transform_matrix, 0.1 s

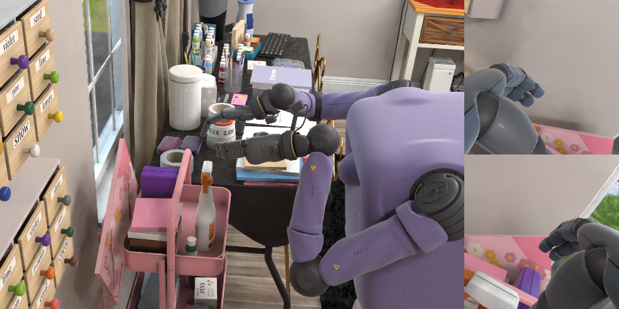R 553 -193 1027, 37 17 -91, 93 -9 36, 83, tips 17 -11 104, 26 92 107, 7 92 107. L 500 59 1157, 54 -75 -39, -79 -61 8, 83, tips 17 11 104, 26 -92 107, 7 -92 107. Camera 479 1273 1817, 2 -87 -50, -100 -6 5
right matrix: 0.025 0.929 0.369 0.553 0.981 -0.094 0.171 -0.193 0.193 0.358 -0.914 1.027; gripper: 0.083; thumb: 0.017 -0.011 0.104; index: 0.026 0.092 0.107; middle: 0.007 0.092 0.107
left matrix: 0.296 -0.787 0.541 0.500 -0.262 -0.611 -0.747 0.059 0.919 0.080 -0.387 1.157; gripper: 0.083; thumb: 0.017 0.011 0.104; index: 0.026 -0.092 0.107; middle: 0.007 -0.092 0.107

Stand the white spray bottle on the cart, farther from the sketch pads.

right matrix: 0.025 0.929 0.370 0.558 0.981 -0.094 0.171 -0.190 0.193 0.358 -0.913 1.018; gripper: 0.075; thumb: 0.017 -0.005 0.106; index: 0.026 0.088 0.108; middle: 0.007 0.090 0.108
left matrix: 0.295 -0.787 0.541 0.500 -0.261 -0.611 -0.747 0.059 0.919 0.079 -0.386 1.157
